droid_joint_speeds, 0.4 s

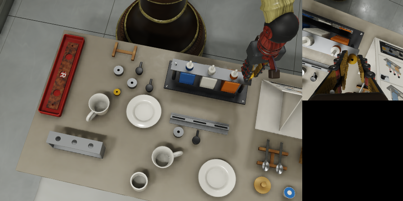R joints -59 32 24 74 0 49 -166, 383 579 168, 0 0 -100, -70 71 0, 22. Torso joints 255. Camera 965 582 1221, -29 -19 -94, -57 82 0

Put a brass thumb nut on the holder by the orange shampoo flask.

[0.00, 0.02, 0.02, 0.00, 0.00, -0.04, 0.00, 0.88, 0.000]
